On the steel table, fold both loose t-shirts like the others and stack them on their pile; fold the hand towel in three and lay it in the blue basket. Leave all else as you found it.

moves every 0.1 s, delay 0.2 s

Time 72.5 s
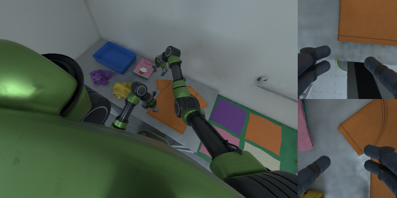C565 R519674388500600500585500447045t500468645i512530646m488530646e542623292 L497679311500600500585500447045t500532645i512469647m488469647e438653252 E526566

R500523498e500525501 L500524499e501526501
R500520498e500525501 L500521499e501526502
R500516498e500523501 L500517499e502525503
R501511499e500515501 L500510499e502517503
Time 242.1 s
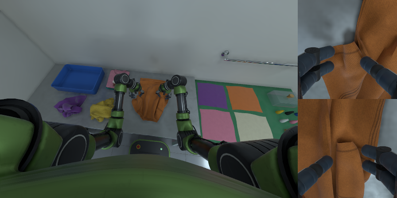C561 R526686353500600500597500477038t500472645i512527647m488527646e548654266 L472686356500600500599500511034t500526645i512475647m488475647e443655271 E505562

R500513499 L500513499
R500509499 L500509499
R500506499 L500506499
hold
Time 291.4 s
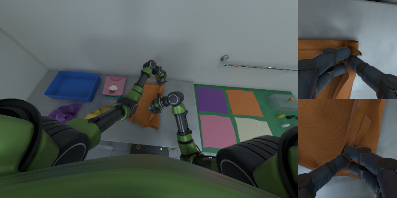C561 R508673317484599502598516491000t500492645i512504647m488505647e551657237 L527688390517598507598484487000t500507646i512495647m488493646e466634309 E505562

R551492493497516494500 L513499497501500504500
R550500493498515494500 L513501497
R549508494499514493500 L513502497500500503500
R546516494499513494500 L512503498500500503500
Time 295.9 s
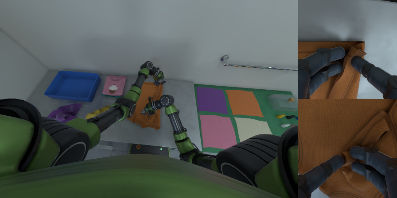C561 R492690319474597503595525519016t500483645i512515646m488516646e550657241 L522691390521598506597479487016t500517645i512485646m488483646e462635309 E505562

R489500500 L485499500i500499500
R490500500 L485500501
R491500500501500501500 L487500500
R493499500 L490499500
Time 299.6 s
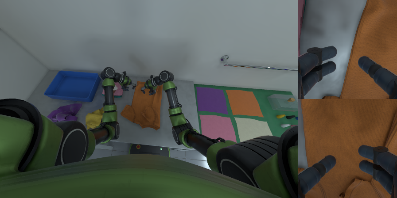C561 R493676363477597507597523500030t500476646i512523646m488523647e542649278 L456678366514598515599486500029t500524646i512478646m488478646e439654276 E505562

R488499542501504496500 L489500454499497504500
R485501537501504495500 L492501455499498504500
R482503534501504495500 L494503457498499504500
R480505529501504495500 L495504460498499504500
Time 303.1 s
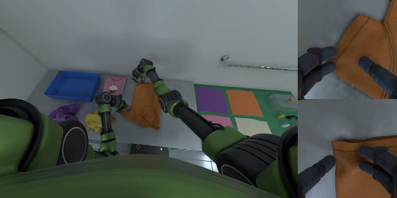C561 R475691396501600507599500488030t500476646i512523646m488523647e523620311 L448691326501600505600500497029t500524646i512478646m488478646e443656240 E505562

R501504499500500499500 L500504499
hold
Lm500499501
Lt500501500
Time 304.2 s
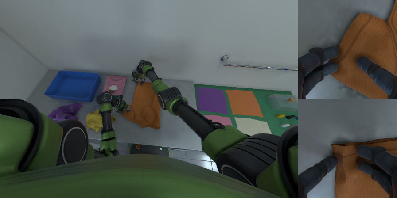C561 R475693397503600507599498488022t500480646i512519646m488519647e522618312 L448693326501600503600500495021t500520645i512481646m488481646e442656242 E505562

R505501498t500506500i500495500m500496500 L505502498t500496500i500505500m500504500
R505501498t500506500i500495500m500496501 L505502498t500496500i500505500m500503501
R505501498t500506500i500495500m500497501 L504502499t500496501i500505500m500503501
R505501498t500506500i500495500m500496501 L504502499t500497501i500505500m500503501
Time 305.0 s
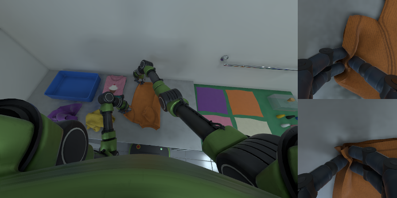C561 R478693396503600507599498488000t500493646i512509647m488509646e524620311 L450693326501600503600499495000t500509646i512492647m488491646e442656242 E505562

Rt500501499i500493499m500495500 L501503498t500499500i500507499m500505500
Ri500493499m500494500 Lt500500499m500505500
R501502499i500493499m500494500 Lt500497499i500505498m500501500
Rt500507497i500495497m500497498 Lt500491497i500508496m500504498
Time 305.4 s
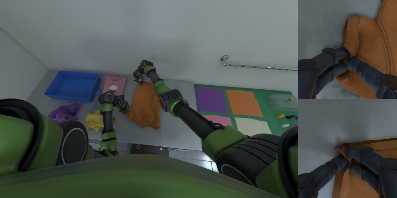C561 R478693396503600507599498488000t500491647i512506648m488506647e524620311 L450693326501600503600499495000t500508646i512494649m488494647e442656242 E505562

Rt500514494i500491495m500493496 Lt500485494i500512494m500508496
Rt500519491i500487493m500489494 Lt500482491i500515492m500512494
Rt500519491
Ri500486494m500488495
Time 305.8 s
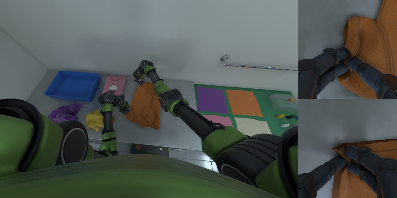C561 R478693396503600507599498488000t500492646i512505647m488505646e524620311 L451693326501600503600499495000t500507646i512495648m488494646e442656241 E505562

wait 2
Ri500486493
hold
L500502499
R501501498 L500501499
R501500498500500501500 L500498498500499500500
R502499498 L501494498501498499500
R502497498501500502500 L502488497502497498500
R503496498501500502500 L504483497503495498500
R503494499502500503500 L507479497503494497500
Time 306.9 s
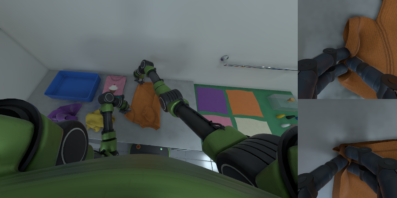C561 R478693396502600507599499488000t500492646i512505647m488505646e525621310 L451692326501600504600499497000t500507646i512495648m488494646e442656240 E505562

R504493499502500504500 L510478497503493497500
R506493499501499504500 L514477496503492496500
R507493499501499505500 L518479495502492495500
R509493499501499505500 L523480496501492495500
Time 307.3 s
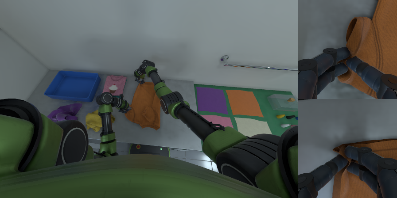C561 R479691396499600509599503488000t500492646i512505647m488505647e527624308 L453685325504600507600495504000t500507646i512495648m488494646e442656238 E505562

R510495498501500506500 L529483495499492494500
R511495498501500506500 L535485495498491494500
R512496498501500506500 L538489495497491493500
R512497499501499505500 L538493495497492493500
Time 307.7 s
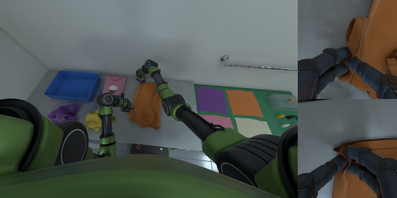C561 R481690396493599510599508489000t500492646i512505647m488505647e529627306 L460680324509599509599490512000t500507646i512495648m488494646e442655236 E505562

R512499499500499504500 L536500495496493493500
R511501498500499504500 L534506496495494494500
R511502498500500504500 L533513496494494494500
R510502498 L531517497494495494500
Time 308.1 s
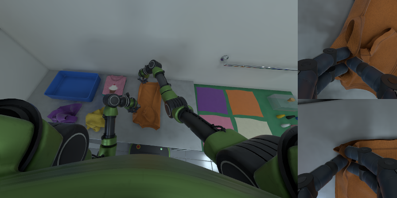C561 R485689396487599510598514489000t500492646i512505647m488505647e533630304 L474677322516599505596483524000t500507646i512495648m488495646e438655235 E505562

R509503498500500503500 L527520496495495495500
R508503498 L523520497496496495500
R506503498500500502500 L519518497497496496500
R504502499501500502500 L515516498498497497500
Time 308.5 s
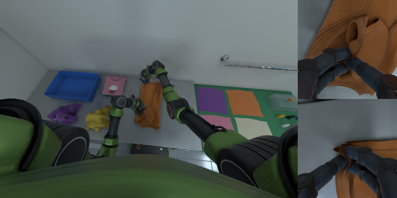C561 R488690395483598511598518489000t500492646i512505647m488505647e535632303 L484683321522598499593479531000t500507646i512495648m488495646e436655235 E505562

R503502499 L510512498498498498500
L506507499i500515493
L503503499
hold
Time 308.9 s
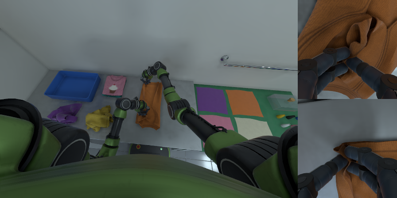C561 R490691395481598511597520490000t500492646i512505647m488505646e536632303 L489688320525597497591478534000t500507646i512495648m488495646e435655234 E505562

hold
hold
R502499499 L503500498
R504499499 L505500498
R506499498 L508500498
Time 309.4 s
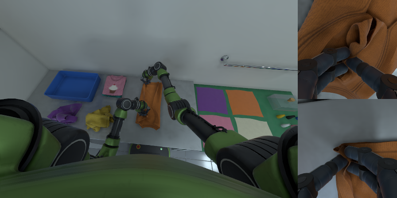C561 R490691395481597511597520490000t500492646i512505647m488505646e536632303 L489689320525597496591477535000t500507646i512495648m488495646e435655235 E505562

R508499498 L510499498
R507500498 L510499498
R506500498 L508500498
L505500499
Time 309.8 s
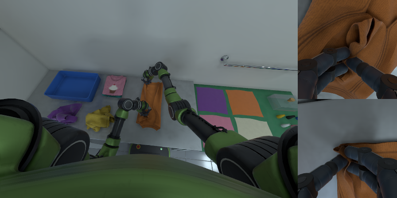C561 R492691395481597511597520490000t500492646i512505647m488505647e537633302 L492689320525597496591477535000t500507646i512495648m488495646e435655235 E505562

R502499499
hold
hold
hold
R502499499m500489495 L502499499i500514493m500511495
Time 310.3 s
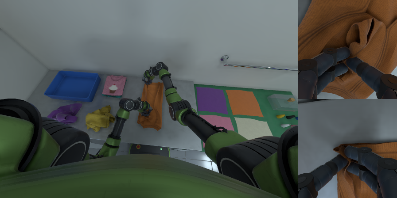C561 R493691395481597511597520490000t500492646i512505647m488505647e538633302 L494689320525597497591477535000t500507646i512495648m488495646e434655236 E505562

R503499499t500510494i500494496m500496497 L503499499t500491495i500507496m500504497
R507499498t500495498i500508499m500509499 L506499499t500506498i500492498m500491499
R509499498t500484499i500518499m500518500 L508500498t500517500i500483499m500483500
R512499498t500482500i500519500m500519501 L510500498t500519501i500481500m500482501
R514499498t500487501m500513501 L512500498m500488501
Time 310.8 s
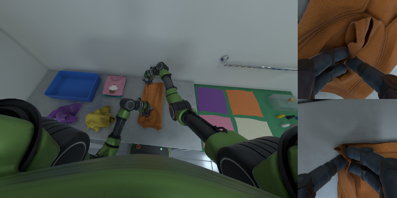C561 R495691394481597511597520490008t500487645i512512646m488512646e539634301 L495689319525597496591477535007t500513645i512489646m488487646e434655236 E505562

R515499498t500495500i500506500m500505500 L513499498t500505500i500494500
R515499497i500501500m500501500 L513499498
R514500497 L512500497
R513500497 L510500498
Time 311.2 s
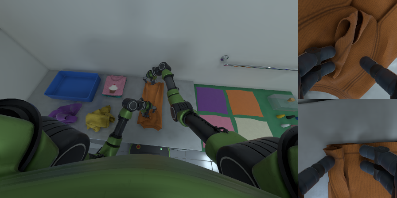C561 R499691394481597511597521490033t500474645i512524646m488524647e540635301 L499689319525597496591477535032t500525646i512476647m488476646e434656237 E505562

R510499498 L508500498
R507499499 L506499499
R503499499
hold
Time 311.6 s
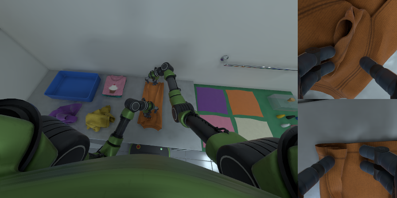C561 R503691393481597511597521490032t500474645i512524646m488524647e542636299 L502689319525597496591478535032t500525646i512476646m488476647e433656239 E505562

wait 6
R500498499t500502500i500498500m500498500 L500499499t500498500i500501500m500502500
R500497499t500508498i500494499m500493499 L501498499t500494498i500504499m500504499
R500495499t500513496i500490497m500489497 L501496499t500498500i500502500m500502500
R501492499t500512496i500490497m500490497 L502493499t500501500m500500501
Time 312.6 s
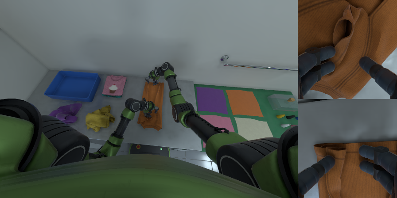C561 R503691393481597511597520490028t500477645i512522646m488522646e542636299 L503689319525597496591477535029t500523645i512477646m488477646e433656239 E505562

R502489499t500494502i500504501m500505501 L502491499i500499501m500499501
R503487499 L502489499m500499500
R503486499 L502488499
R503490499 L501490499
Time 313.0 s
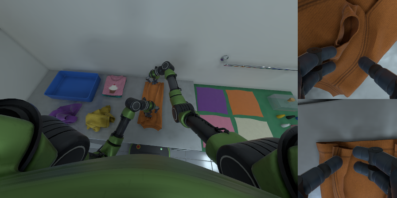C561 R504688393481597511597520490023t500479644i512520646m488520646e543636299 L503686319525597496591477535029t500524645i512477647m488477647e434656240 E505562

R502494499
hold
hold
hold
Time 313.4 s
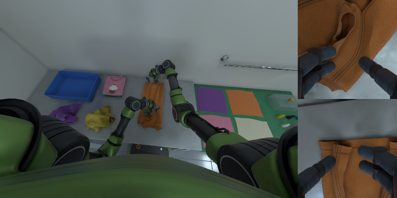C561 R504685393481597511597520490029t500476645i512522646m488523646e543636299 L503684319525597497591477535030t500524645i512477647m488477647e434656241 E505562

R501499498 L500499499
R503498496500501500500 L499499499
R506496492500502500500 L498498498
R509494488499502500500 L496497498500499501500
R512493484499503500500 L494495497
R515491480499504500500 L493494497500499502500
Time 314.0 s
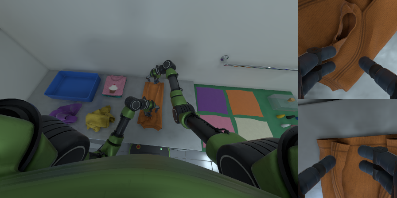C561 R505685392481598511597520488029t500476645i512522646m488523646e543637298 L503684318525597496591477535030t500524645i512477647m488477647e434656240 E505562

R519490475498505499500 L492493496500499502500
R521488470498506499500 L490493495500498502500
R523488465498507499500 L489492495500498502500
R523488460498508499500 L487492494500498503500
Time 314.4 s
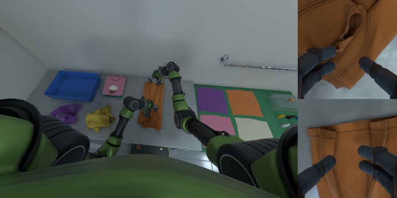C561 R512681383482598511596520482029t500476645i512522646m488523646e546644289 L500681317523597497591479536030t500524645i512477647m488477647e433656239 E505562

R522488456497509499500 L487493494500498503500
R520489453497509499500 L486495493500498503500
R516492451497509499500 L487497493500498503500
R511495450497509499500 L487498493500498504500
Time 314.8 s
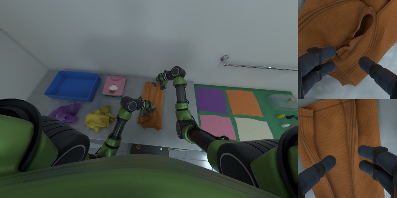C561 R519677369484598510594518472029t500476645i512522646m488523646e548650276 L495679316520598497590482539030t500524645i512477647m488477647e433655237 E505562

R506497448497510499500 L487499492500498504500
R503499446496511499500 L487500492500497503500
R500500443496511498500 L487500492500497503500
R500501441496511498500 L488500492500497503500
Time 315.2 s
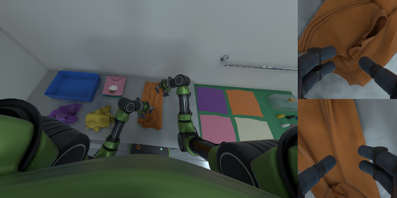C561 R522676352486599509590516461029t500476645i512522646m488523646e549655260 L491679314517599498590486541030t500524645i512477647m488477647e431655233 E505562

R500501440496511498500 L488500492500498504500
R500501441495511498500 L488501491500498504500
R499502442495511498500 L488502491500498503500
R499503444496511498500 L489502491500498503500
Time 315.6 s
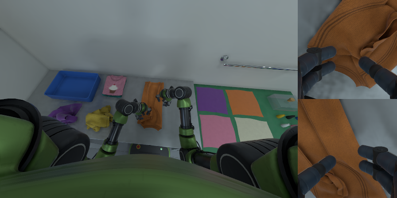C561 R521677334489599506585513450029t500476645i512522646m488523646e550657245 L487679312513599498589489543030t500524645i512477647m488477647e430654231 E505562

R497504448497509498500 L489502491500498503500
R495505452498507498500 L490502491501498503500
R493506458498506498500 L491503491500498503500
R492507463498505498500 L492503492500498503500
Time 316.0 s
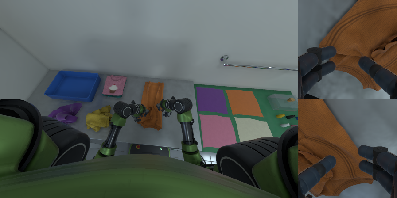C561 R520678314492600503578508438029t500476645i512522646m488523646e554655223 L482680309509600499589492546030t500524645i512477647m488477647e429652226 E505562

R491507469498505499500 L493503493
R491506474499504499500 L494503494500499502500
R492505480499503499500 L496502496
R494504484 L497502496500499502500
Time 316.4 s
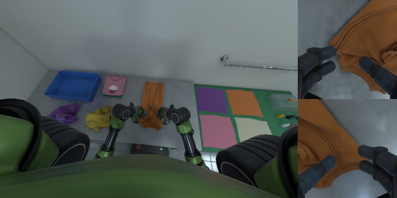C561 R517680304494600501575506434029t500476645i512522646m488523646e559653214 L480681307507600499588494547030t500524645i512477647m488477647e427651224 E505562

R496504489499501500500 L497502497
R497503493500501500500
R498501496500501500500
hold
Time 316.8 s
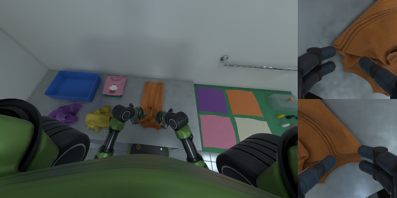C561 R515682298495600501574504432029t500476645i512522646m488523646e563651210 L479682306505600499587496548030t500524645i512477647m488477647e426651222 E505562

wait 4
R500500500
R500501500 L499500500
hold
hold
R500500500
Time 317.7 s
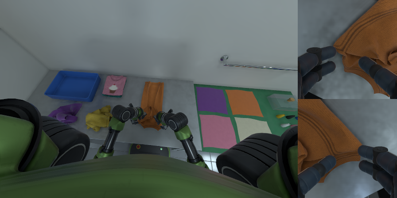C561 R515682298495600501573504432029t500476645i512522646m488523646e564650210 L478682306505600499587496548030t500524645i512477647m488477647e426651222 E505562

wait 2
R500502500 L500502500
R500504500500501501500 L500505500500499499500
R500509499500502501500 L500510500500498498500
R500513499500503502500 L500514500500497498500
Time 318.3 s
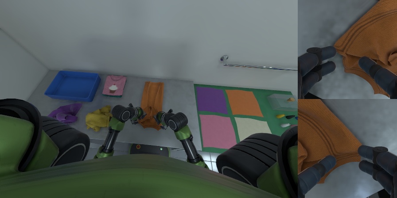C561 R515682298495600501573504432029t500476645i512522646m488523646e564650210 L478682306505600499587496548030t500524645i512477647m488477647e426651222 E505562

R500517500500503502500 L500516500500497498500
R501519500500503503500 L500518500500497498500
R501519500500503502500 L500518500500497498500
R501518499500503502500 L500518500500497498500
